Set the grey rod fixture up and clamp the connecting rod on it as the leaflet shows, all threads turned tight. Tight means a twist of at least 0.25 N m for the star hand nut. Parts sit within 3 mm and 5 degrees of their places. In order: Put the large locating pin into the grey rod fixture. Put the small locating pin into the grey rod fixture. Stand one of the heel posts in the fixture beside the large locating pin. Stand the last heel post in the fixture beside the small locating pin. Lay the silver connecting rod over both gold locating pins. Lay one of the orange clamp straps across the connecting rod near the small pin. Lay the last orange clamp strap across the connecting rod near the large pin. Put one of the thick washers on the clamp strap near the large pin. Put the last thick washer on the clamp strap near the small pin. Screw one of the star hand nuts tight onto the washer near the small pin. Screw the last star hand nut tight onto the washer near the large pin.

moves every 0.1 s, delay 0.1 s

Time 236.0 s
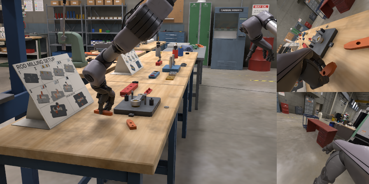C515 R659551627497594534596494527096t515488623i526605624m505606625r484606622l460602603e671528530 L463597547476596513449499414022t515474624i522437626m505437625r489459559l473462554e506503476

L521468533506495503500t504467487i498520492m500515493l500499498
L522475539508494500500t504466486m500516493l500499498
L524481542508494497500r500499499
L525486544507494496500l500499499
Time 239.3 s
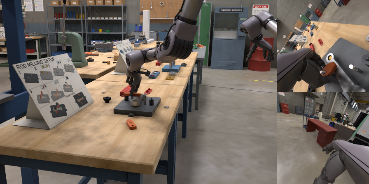C515 R659551627497594534596493527096t515488623i526605624m505606625r484606622l460602603e671528530 L493593604474596508475501403022t515474624i522437626m505437624r488457555l472460551e537524511

L500500500t500501500i500501500m500501500
Li500499500m500499500
hold
Lt500500499i500499500m500499500
Lm500499500
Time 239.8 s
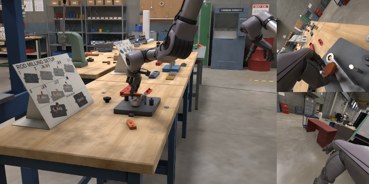C515 R659551627497594534596493527096t515488623i526605624m505606625r484606622l460602603e671528530 L493593604474596508475501403027t515476624i522435626m505435625r488457555l472460551e538524511

Lt500504500i500495500m500495500r500500501
Lt500507500i501489499m500490500r500502505l500501504
Lt500505500i501491499m500492500r500501505
Lt500502500i500496499m500496500r500501505l500501505
Lt500499500r500501505l500501504
